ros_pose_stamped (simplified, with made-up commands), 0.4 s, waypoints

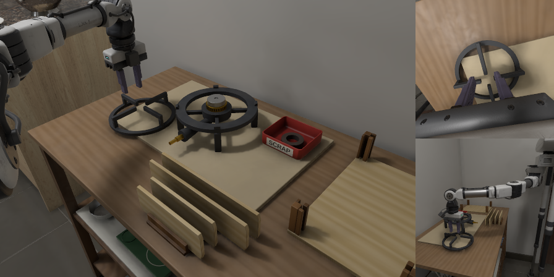R 722 464 867, -1 -1 -100, 100 -3 -1, 40. Base. Camera 242 -353 1329, 56 59 -59, 70 -71 -5
pose: {position: {x: 0.7219, y: 0.4639, z: 0.8673}, orientation: {x: -0.716, y: -0.698, z: 0.005, w: 0.001}}
gripper: {position: 0.0396}
base: {forward: 0.0000, left: 0.0000, turn_left: 0.000}

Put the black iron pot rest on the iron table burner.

pose: {position: {x: 0.7218, y: 0.4638, z: 0.8152}, orientation: {x: -0.713, y: -0.701, z: 0.003, w: 0.003}}
base: {forward: 0.0001, left: 0.0000, turn_left: 0.000}
